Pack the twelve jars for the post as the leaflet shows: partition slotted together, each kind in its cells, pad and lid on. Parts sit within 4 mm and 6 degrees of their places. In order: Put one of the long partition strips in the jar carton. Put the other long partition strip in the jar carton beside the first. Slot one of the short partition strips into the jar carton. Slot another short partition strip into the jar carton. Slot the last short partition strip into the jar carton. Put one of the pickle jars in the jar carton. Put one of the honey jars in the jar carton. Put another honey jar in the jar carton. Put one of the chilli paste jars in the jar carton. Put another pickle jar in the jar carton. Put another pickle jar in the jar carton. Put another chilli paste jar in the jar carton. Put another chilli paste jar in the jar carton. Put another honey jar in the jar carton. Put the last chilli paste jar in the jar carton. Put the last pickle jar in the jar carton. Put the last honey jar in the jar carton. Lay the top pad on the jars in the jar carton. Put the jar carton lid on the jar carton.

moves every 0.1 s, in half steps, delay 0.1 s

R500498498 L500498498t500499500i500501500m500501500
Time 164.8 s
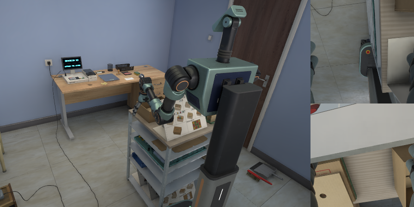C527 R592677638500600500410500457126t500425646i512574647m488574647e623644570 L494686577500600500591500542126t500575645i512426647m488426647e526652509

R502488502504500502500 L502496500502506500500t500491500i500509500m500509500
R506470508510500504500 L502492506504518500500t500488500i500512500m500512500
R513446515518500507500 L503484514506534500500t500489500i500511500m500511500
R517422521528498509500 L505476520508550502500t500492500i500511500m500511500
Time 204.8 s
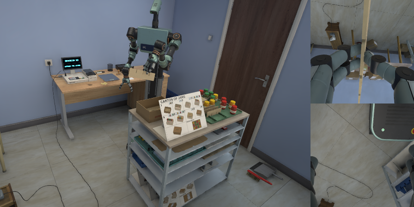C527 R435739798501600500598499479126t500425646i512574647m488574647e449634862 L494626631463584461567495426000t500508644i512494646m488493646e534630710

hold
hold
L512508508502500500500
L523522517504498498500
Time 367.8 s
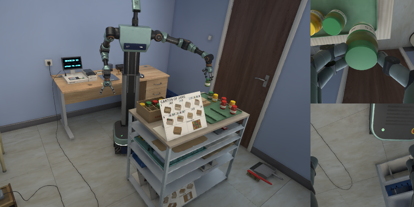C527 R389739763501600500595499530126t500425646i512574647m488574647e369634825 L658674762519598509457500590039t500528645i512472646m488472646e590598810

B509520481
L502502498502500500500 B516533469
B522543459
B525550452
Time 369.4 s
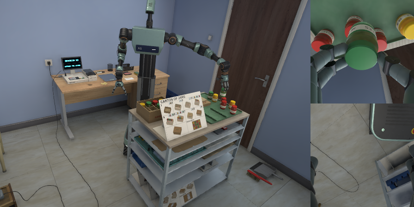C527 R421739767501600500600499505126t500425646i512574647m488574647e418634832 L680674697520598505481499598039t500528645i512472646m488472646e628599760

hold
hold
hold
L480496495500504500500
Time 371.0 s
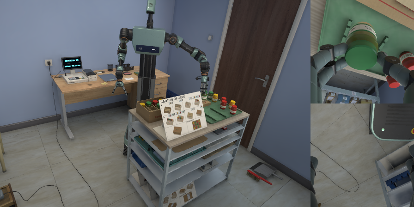C527 R421739767501600500600499505126t500425646i512574647m488574647e418634832 L622674671516598487565499576039t500528645i512472646m488472646e617623756

L388498459500564500500
L387498461500564502500
L383496461500566502500
L385496461498566500500
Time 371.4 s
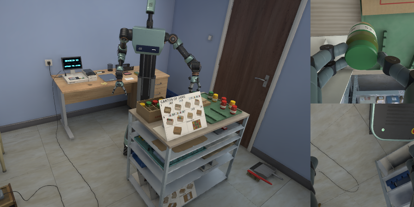C527 R421739767501600500600499505126t500425646i512574647m488574647e419634832 L597674661507598481593500537039t500528645i512472646m488472646e600640747

L383498461498566500500
L385498465500564500500
L385496465500564500500
L387496467500560500500
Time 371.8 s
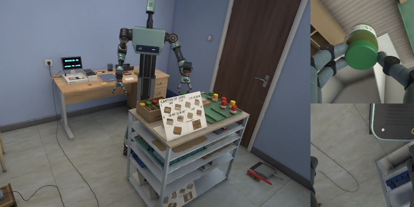C527 R421739767501600500600499505126t500425646i512574647m488574647e419634832 L572674653497598480599500488039t500528645i512472646m488472646e576649736

L385498467498558500500
L385498467498556500500
L385496469500554500500
L383496469500550500500
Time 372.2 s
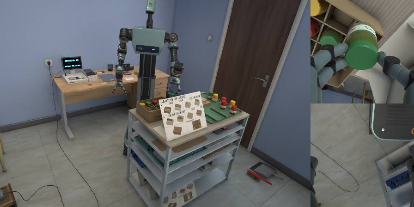C527 R421739767501600500600499505126t500425646i512574647m488574647e419634832 L546674645489598483585500447039t500528645i512472646m488472646e553649726

L385496471500544500500
L393496474498538500500
L401496476498532502500
L425496483500522502500
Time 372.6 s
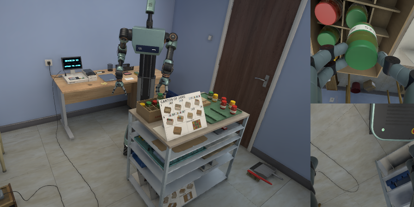C527 R421739767501600500600499505126t500425646i512574647m488574647e419634832 L521674638484598487563500422039t500528645i512472646m488472646e535642720

L452496490500512500500
L476496495498506500500
hold
R502498502
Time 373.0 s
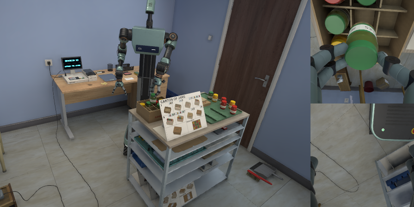C527 R421739767501600500600499505126t500425646i512574647m488574647e419634832 L512674635483598489556500417039t500528645i512472646m488472646e531640718

hold
hold
hold
L504496504
L506498504
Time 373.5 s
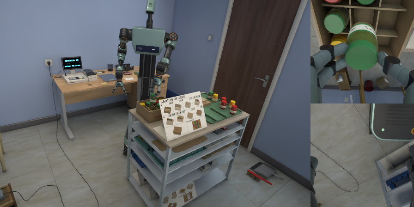C527 R421739767501600500600499505126t500425646i512574647m488574647e419634832 L512674636483598488556500417039t500528645i512472646m488472646e531640718

L504498504
hold
hold
L504506500502500500500
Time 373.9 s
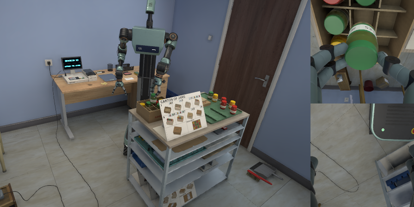C527 R421739767501600500600499505126t500425646i512574647m488574647e419634832 L513675636483598488556500417039t500528645i512472646m488472646e531640718

L506520498
L506538498
L504552500
L502560502
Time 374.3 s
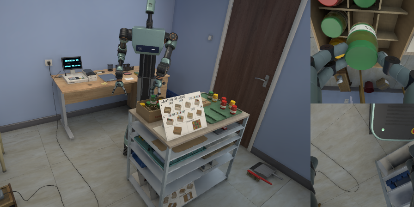C527 R421739767501600500600499505126t500425646i512574647m488574647e419634832 L513681635483598489556501417039t500528645i512472646m488472646e533641719

L502566504
L502562504
L500556502
L500542502
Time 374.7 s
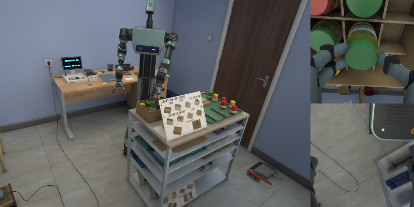C527 R421739767501600500600499505126t500425646i512574647m488574647e419634832 L513696635483598490556501417039t500528645i512472646m488472646e534642720

L502528502t500484496i500513497m500514497
L502514504t500494499i500504499m500505499
Lt500501500i500499500m500499500
Lt500502500i500498500m500498500
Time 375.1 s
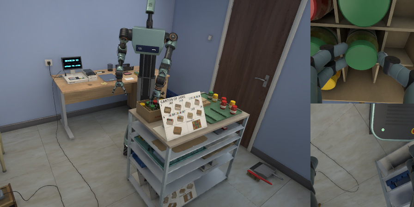C527 R421739767501600500600499505126t500425646i512574647m488574647e419634832 L513701635483598489556501417040t500529645i512472646m488472647e534643720

L502500502t500502500i500497500m500497500
hold
Lt500501500
Lm500499500
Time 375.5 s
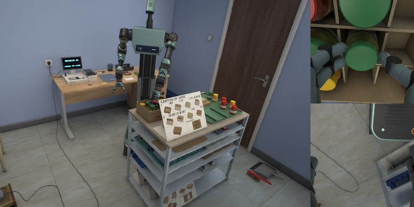C527 R421739767501600500600499505126t500425646i512574647m488574647e419634832 L513702635483598489556501417045t500531645i512469646m488469647e534643720

Lt500501500
Lt500501500
Li500499500
Lt500501500
hold
L500494502
L500482502
L502464502t500505500i500496500m500495500
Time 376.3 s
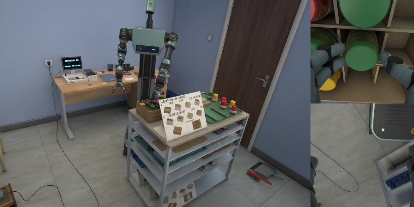C527 R421739767501600500600499505126t500425646i512574647m488574647e419634832 L513701635483598489556501417048t500533645i512468646m488468647e534643720

L504446502i500495500
L512436506500498500500
L537448516500490502500
L567468525500482502500
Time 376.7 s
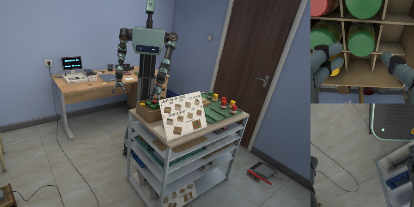C527 R421739767501600500600499505126t500425646i512574647m488574647e419634832 L515689636483598488558501418056t500537645i512464646m488464647e535644722

L595484534500472500500
L613494539500464502500
L618498541500458502500
L620500543498452502500
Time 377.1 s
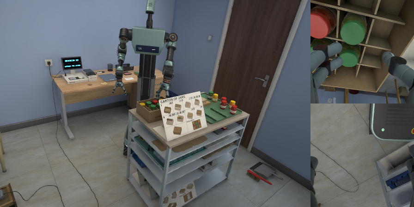C527 R421739767501600500600499505126t500425646i512574647m488574647e419634832 L537687643485598484575501434057t500537645i512463646m488464647e551651730

L614500541498450502500
L614498541498446502500
L614498541498442500500
L616498543498440500500
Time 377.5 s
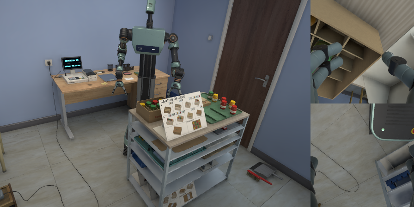C527 R421739767501600500600499505126t500425646i512574647m488574647e418634832 L562687652492597478595501469057t500537645i512463646m488464647e574652742

L612498541498440500500
L612498541496436500500
L613498539496436500500
L614498541496434500500
